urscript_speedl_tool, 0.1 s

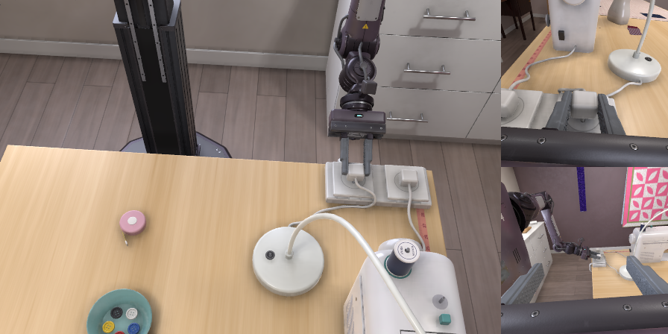R -375 470 686, 99 15 -3, -3 -2 -100, 110. L 226 837 585, -6 35 -94, -100 0 7, 33. Camera 895, 1 82 58, 100 -1 0

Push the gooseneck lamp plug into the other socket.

speedl(in_tool([0.000, 0.000, 0.000, 0.00, 0.00, 0.00]), a=5) # right
rq_move(0) # right
speedl(in_tool([-0.035, -0.002, 0.021, -0.01, -0.09, 0.03]), a=5) # left
rq_move(255) # left
